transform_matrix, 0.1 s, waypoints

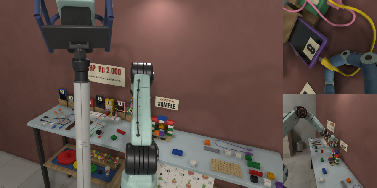R 708 85 179, 79 -7 -61, 60 -10 79, 67, tips 0 -99 133, 11 3 128, -13 6 129. Base. Camera -644 -75 829, 91 12 -39, 14 -99 4
matrix: 0.113 0.599 0.793 0.708 0.993 -0.098 -0.067 0.085 0.037 0.795 -0.606 0.179; gripper: 0.067; thumb: 0.000 -0.099 0.133; index: 0.011 0.003 0.128; middle: -0.013 0.006 0.129
base: 0.000 0.000 0.000

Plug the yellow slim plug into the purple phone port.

matrix: 0.113 0.598 0.793 0.708 0.993 -0.098 -0.067 0.085 0.038 0.795 -0.605 0.181; gripper: 0.052; index: 0.004 0.003 0.125; middle: -0.006 0.005 0.125
